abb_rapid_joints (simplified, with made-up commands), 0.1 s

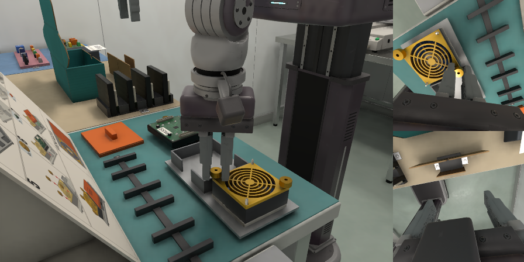R joints 43 10 43 93 0 35 -43, 322 -433 1059, 0 0 -100, 0 -100 0, 94. L joints 15 47 32 76 1 26 -143, 475 298 916, 0 -1 -100, 80 -60 1, 17. Torso joints 838. Base. Camera 698 618 1173, -46 -77 -45, -85 52 -2
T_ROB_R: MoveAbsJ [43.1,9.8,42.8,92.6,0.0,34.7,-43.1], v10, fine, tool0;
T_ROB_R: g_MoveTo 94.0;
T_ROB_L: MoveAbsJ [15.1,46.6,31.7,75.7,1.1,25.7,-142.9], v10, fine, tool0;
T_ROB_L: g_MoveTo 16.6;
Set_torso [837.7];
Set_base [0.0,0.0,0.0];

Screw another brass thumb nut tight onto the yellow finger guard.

T_ROB_R: MoveAbsJ [43.0,9.9,42.8,92.6,0.0,34.7,-43.0], v10, fine, tool0;
T_ROB_L: MoveAbsJ [15.0,46.3,32.2,76.0,0.7,24.8,-164.4], v20, fine, tool0;
T_ROB_L: g_MoveTo 31.7;
Set_base [0.0,-0.1,0.0];
